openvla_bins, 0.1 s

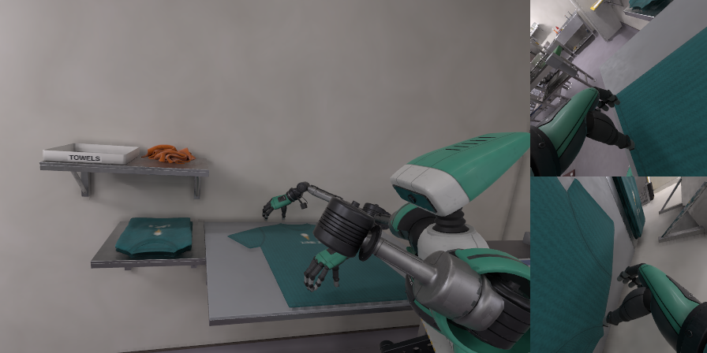R 50 206 1454, -17 77 61, -97 -3 -23, 78, tips 15 2 127, 21 93 125, 4 96 125, -12 94 122, -28 95 107. L 180 331 895, -9 98 19, 97 4 22, 78, tips 15 -2 127, 21 -93 125, 4 -96 125, -12 -94 122, -27 -91 108. Base. Camera 1354, 9 -98 -19

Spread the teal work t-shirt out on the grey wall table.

127 132 132 128 128 128 182 128 129 128 128 127 128 128 124 128 128 126 128 128 126 128 128 133 128 128 128 128 182 128 127 128 128 129 128 128 132 128 128 130 128 128 130 128 128 128 128
